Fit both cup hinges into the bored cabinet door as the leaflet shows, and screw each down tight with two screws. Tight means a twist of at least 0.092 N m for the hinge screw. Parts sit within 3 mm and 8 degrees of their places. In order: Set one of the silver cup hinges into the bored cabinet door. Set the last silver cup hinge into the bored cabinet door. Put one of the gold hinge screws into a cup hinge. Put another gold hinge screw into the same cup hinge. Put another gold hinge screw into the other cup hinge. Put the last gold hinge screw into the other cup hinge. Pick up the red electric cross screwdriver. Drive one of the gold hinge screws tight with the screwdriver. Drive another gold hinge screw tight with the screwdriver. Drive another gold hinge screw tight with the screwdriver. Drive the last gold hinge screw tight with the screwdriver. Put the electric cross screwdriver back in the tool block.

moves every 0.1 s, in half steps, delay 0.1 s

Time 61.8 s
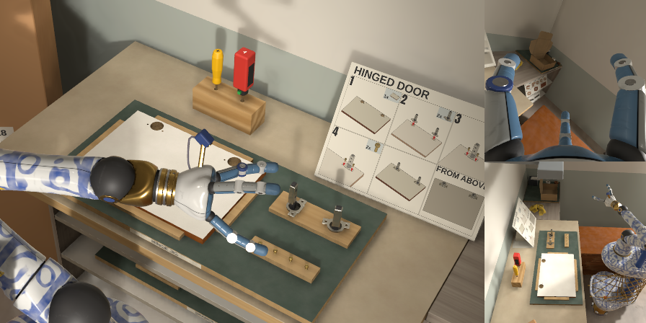C542 R528727479599506492492500400142t500418647i571541647m429541647e386737492

hold
R500494500
R500480500e500482500
R500464500e500464500
R501456498e500456500
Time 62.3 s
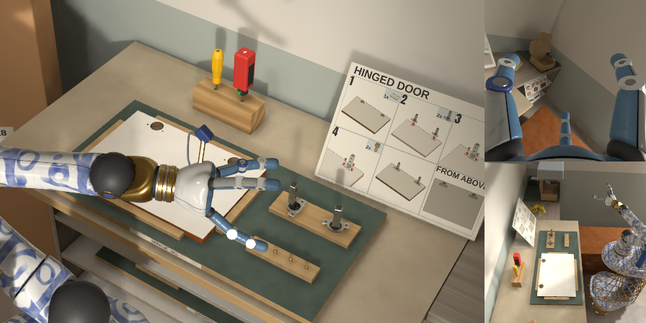C542 R528723479599506492492500400142t500418647i571541647m429541647e386733493

R500458500e500458500
R500468500e499462497
R500484500e499478497
hold
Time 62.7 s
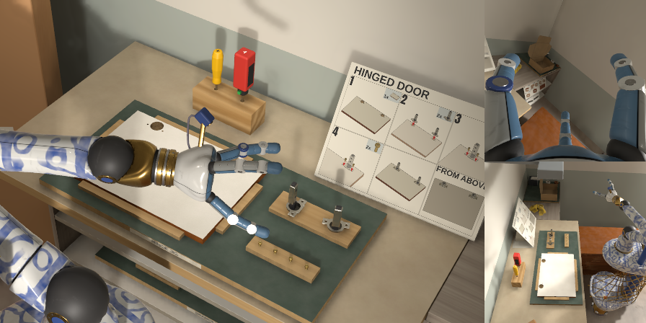C542 R528716479599506492492500400142t500418647i571541647m429541647e386726492

hold
hold
hold
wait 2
Re503504514
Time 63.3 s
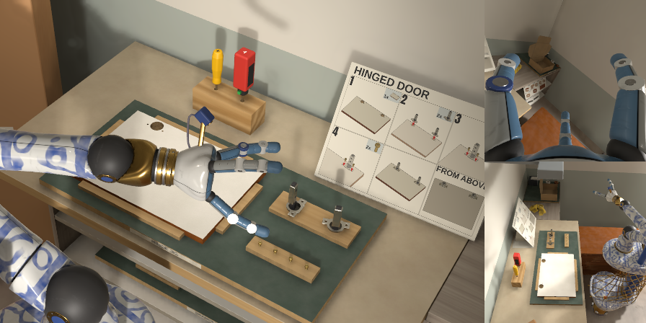C542 R528716479599506492492500400142t500418647i571541647m429541647e386726492

Re505508522
hold
hold
hold
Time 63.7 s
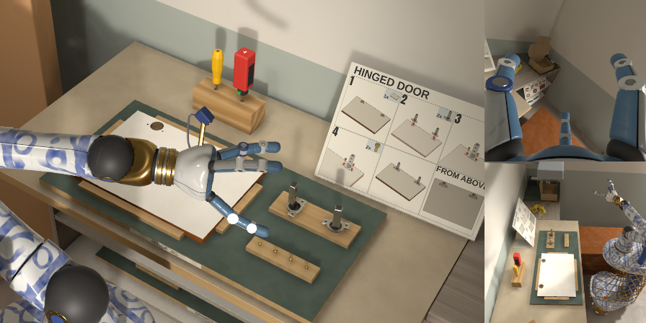C542 R528716479599506492492500400142t500418647i571541647m429541647e386727495

B502501500
B509504500
B518509500
B526514499
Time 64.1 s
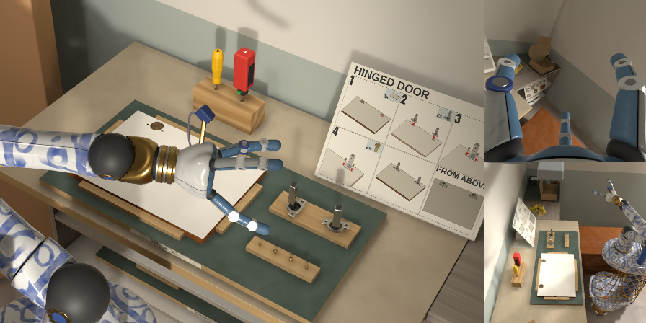C542 R529716485599506492492500400142t500418647i571541647m429541647e388727499

R501500503 B533517499
B539520500
B542521499
B543522499
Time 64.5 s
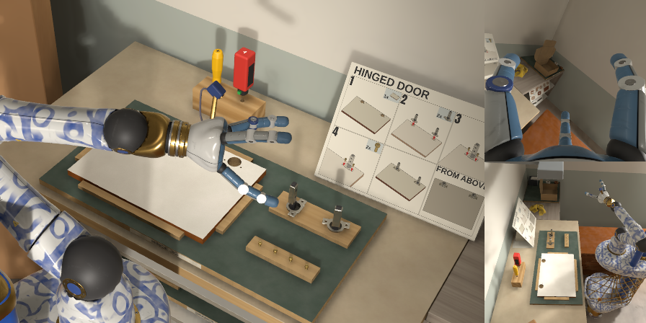C542 R533716501599506491491500400142t500418647i571541647m429541647e392727517

B542522499
B539520499
B534517500
B526513500
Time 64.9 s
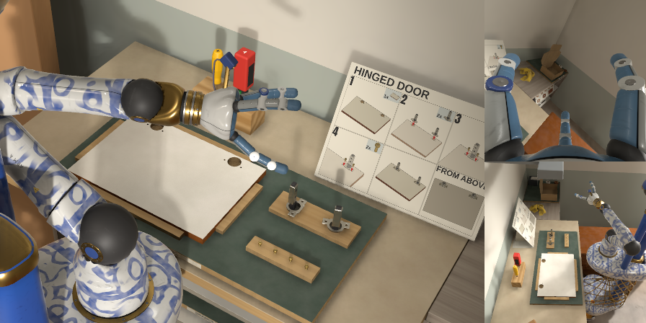C542 R538716520599506491491500400142t500418647i571541647m429541647e396727536

B517509500
B509504500
hold
hold
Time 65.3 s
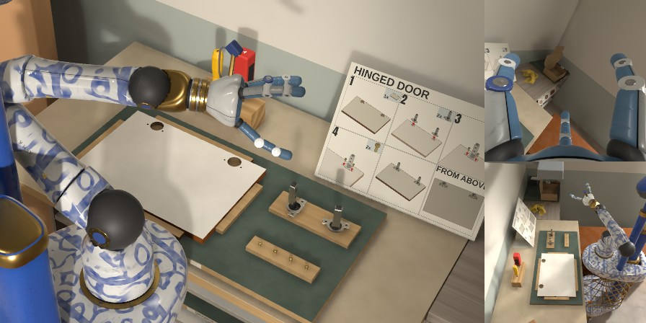C542 R539716525599506491491500400142t500418647i571541647m429541647e397727542

hold
hold
hold
hold
hold
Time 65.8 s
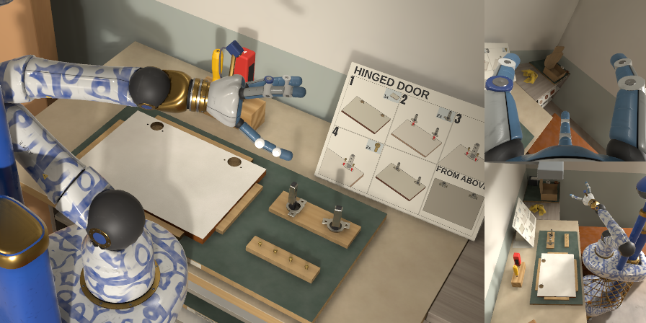C542 R539716525599506491491500400142t500418647i571541647m429541647e397727541

hold
R503502499497500501500
R507510497491500507500
R514522492481498512500
R522536487468494518500
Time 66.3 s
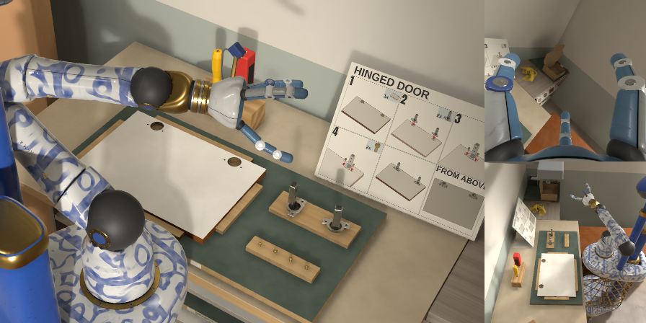C542 R540719524599510491492492401142t500418647i571541647m429541647e399725541

R527550482458492526500e529458487
R530562481448488532500e539454493
R531576479440482538500e547446484
R528592473431474545500e557438476
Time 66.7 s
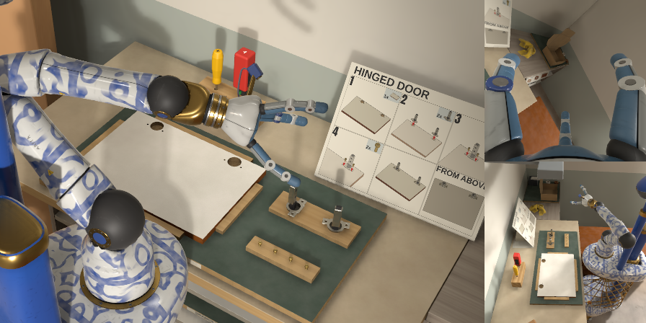C542 R547736519594534492512449415142t500418647i571541647m429541647e407714537

R526604469426466549500e569436471
R519614472423454554500e579436466
R512618472423444559500e588438462
R511582486432440555500e586444454
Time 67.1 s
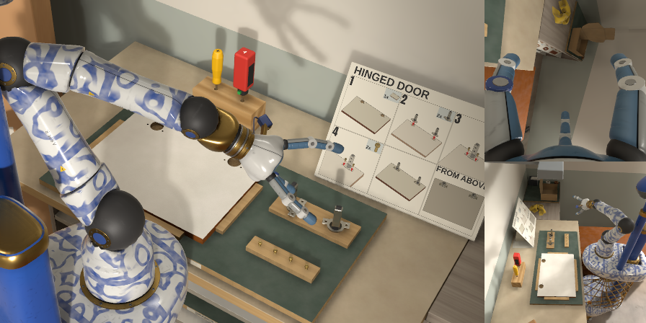C542 R551761513575566495561428468142t500418647i571541647m429541647e424700529

R525530520443428540500e577454434
R536506552448412525500e574462423
R541508564451404515500
R540518569452402511500
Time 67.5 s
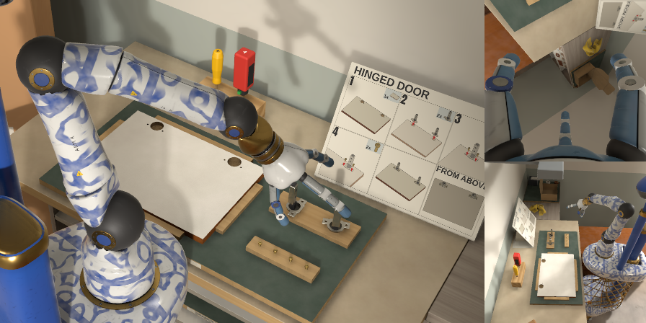C542 R558765524560580510569443544142t500418647i571541647m429541647e441691514

R538526569453402509500
R534532567455404505500
R529538564457408502500
R524538561459414499500
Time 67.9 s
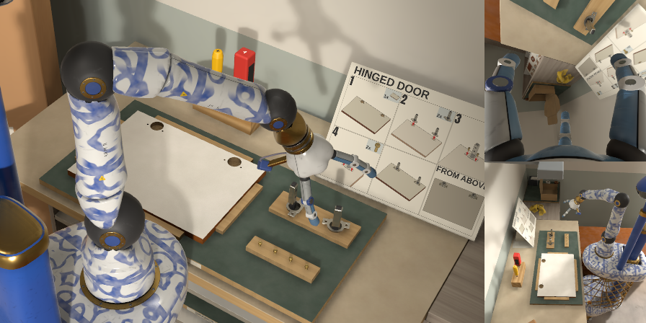C542 R564772537547587518527467591142t500418647i571541647m429541647e461689510

R520538556462422498500
R515536549465430500500
R512532542471438499500e547508526
R509526536476450497500e534508530
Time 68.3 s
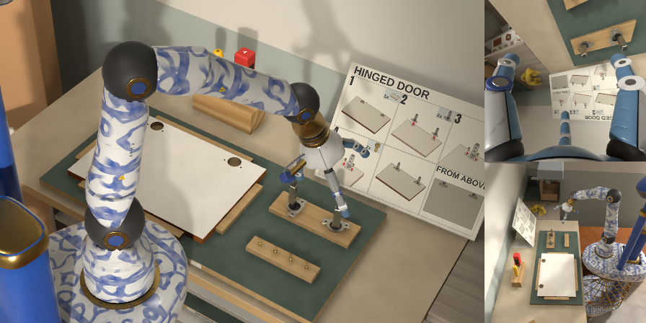C542 R568780548537591516475493596142t500418647i571541647m429541647e474690513

R505520531480458498500e524508526
R502516520487472499500
R501508510493486500500
hold
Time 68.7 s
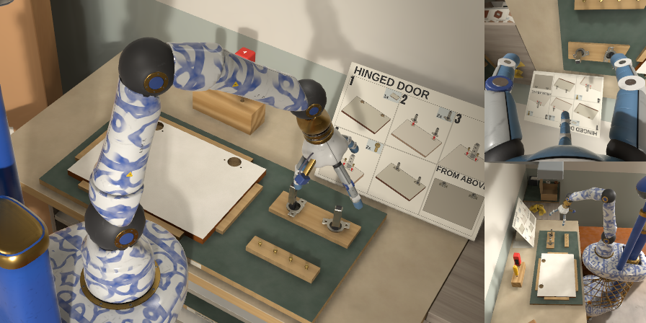C542 R569783553534593514453504588142t500418647i571541647m429541647e478691517

hold
R499500502
R495506509t500506500i495497500m505497500
R491516518501500503500t500512500i490494500m510494500
R484524530502498504500t500511500i490494500m510494500
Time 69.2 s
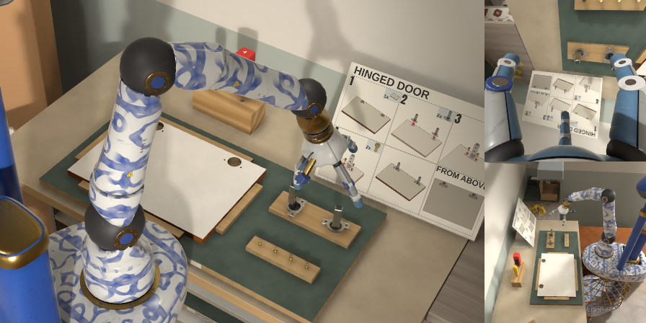C542 R568784554534593514453504588140t500422647i567539647m433539647e479691518

R480532541501498505500t500509499i491495499m509495499
R474542552500500507500t500506500i491495500m509495500
R469552559501500510500t500505500i490494500m510494500
R466560568497498517500t500506500i490494500m510494500
